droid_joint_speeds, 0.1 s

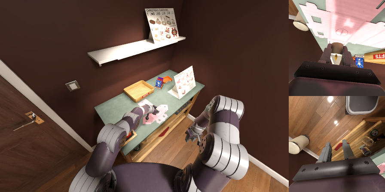R joints 27 25 41 98 -4 17 -32, 348 -342 101, -4 0 -100, -15 99 0, 36. L joints -21 66 42 22 66 18 -83, 650 -111 74, 49 -50 -71, 72 70 0, 35. Torso joints 798. Base. Camera 27 1 859, 73 2 -68, 2 -100 0

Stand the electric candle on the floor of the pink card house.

[-0.01, 0.00, 0.00, 0.00, 0.00, 0.00, 0.01, 0.62, -0.08, -0.07, 0.21, -0.15, 0.15, 0.06, -0.13, 0.67, 0.000, 0.029, -0.070, 0.20]
